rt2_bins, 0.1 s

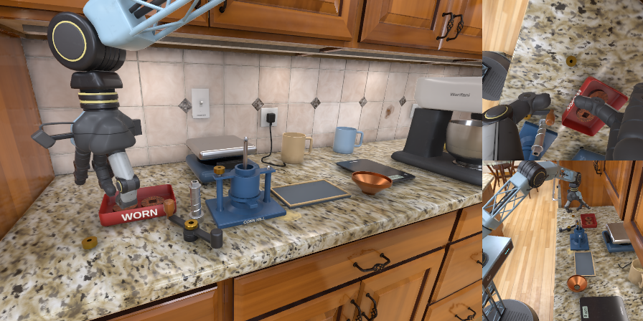R 483 728 1009, 0 -1 -100, 79 62 0, 39, tips 0 -32 158, 30 124 157, 0 30 160, -30 123 159. Camera 24 553 1234, 94 -15 -31, -16 -99 2

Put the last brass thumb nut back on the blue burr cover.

0 124 140 117 128 129 145 190 128 128 128 128 128 128 128 128 128 128 128 128
